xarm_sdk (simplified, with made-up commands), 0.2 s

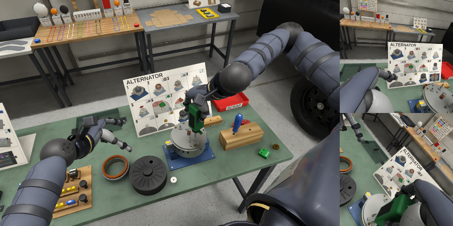R 428 -16 328, -1 1 -100, 100 5 -1, 36, tips 17 21 124, 21 71 125, 4 71 125, -13 68 121, -28 68 109. L 523 209 302, -18 -68 -71, -97 26 0, 96, tips 15 12 123, 24 -102 126, 6 -106 125, -10 -40 66, -21 -39 60. Base. Camera 102 305 804, 58 -39 -71, -59 -80 -4
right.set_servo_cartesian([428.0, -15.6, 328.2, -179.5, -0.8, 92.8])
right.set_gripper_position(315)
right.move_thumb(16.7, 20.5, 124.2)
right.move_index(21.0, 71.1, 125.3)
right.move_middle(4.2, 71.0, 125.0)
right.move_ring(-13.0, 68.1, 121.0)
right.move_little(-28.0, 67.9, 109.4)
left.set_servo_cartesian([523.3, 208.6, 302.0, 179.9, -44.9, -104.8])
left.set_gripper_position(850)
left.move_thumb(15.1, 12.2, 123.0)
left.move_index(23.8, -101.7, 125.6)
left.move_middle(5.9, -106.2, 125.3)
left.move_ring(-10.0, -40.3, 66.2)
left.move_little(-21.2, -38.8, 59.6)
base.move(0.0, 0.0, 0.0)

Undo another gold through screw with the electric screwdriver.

right.set_servo_cartesian([437.3, -14.8, 361.1, -179.5, -0.9, 92.9])
right.set_gripper_position(185)
right.move_thumb(19.9, 62.2, 108.1)
right.move_index(20.5, 47.9, 118.2)
right.move_middle(4.4, 58.7, 121.2)
right.move_ring(-12.5, 64.5, 120.0)
right.move_little(-27.8, 68.3, 109.3)
left.set_servo_cartesian([522.9, 208.7, 301.9, 179.9, -44.9, -104.8])
left.move_thumb(15.1, 12.0, 123.1)
left.move_index(24.3, -105.7, 124.5)
left.move_ring(-10.1, -40.4, 65.9)
left.move_little(-21.4, -38.2, 60.4)
base.move(0.2, 0.0, 0.0)
